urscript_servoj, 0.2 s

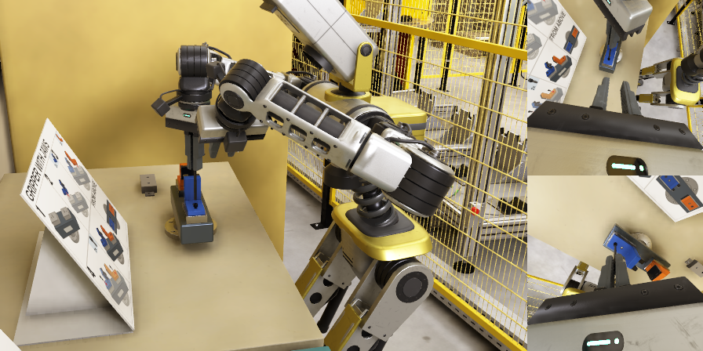R joints 108 2 -83 80 -74 101 -143, 399 61 196, 0 0 -100, 69 -72 0, 4. L joints 115 71 -87 104 -40 84 -47, 377 209 272, 0 -70 -71, -100 0 0, 22. Torso joints 360. Base. Camera 607 1196 611, -28 -89 -36, -96 29 3
servoj([1.8776, 0.0379, -1.4407, 1.3982, -1.2928, 1.7568, -2.4981]) # right
rq_move(245) # right
servoj([2.0007, 1.2398, -1.5170, 1.8230, -0.7046, 1.4639, -0.8287]) # left
rq_move(205) # left
set_torso([0.360])
set_base([0.000, 0.000, 0.0000])

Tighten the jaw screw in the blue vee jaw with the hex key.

servoj([1.8768, 0.0384, -1.4404, 1.3961, -1.2915, 1.7576, -2.4984]) # right
rq_move(255) # right
